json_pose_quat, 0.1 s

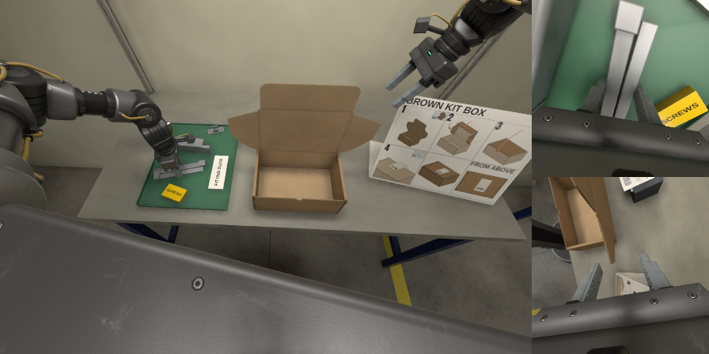R 668 -203 325, -8 41 -91, 98 19 0, 60. L 474 441 16, 0 0 -100, -90 -44 0, 45. Base. Head 14 59. Camera 117 16 693, 51 12 -85, 24 -97 0
{"right": {"position": [0.668, -0.203, 0.325], "rotation": [0.167, -0.621, -0.754, -0.137], "gripper": 0.060}, "left": {"position": [0.474, 0.441, 0.016], "rotation": [0.001, 0.850, -0.527, -0.002], "gripper": 0.045}, "base": [0.000, 0.000, 0.000], "head": [0.237, 1.022]}

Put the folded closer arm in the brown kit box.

{"right": {"rotation": [0.167, -0.621, -0.753, -0.137]}, "left": {"position": [0.474, 0.441, 0.023], "gripper": 0.035}, "head": [0.235, 1.022]}
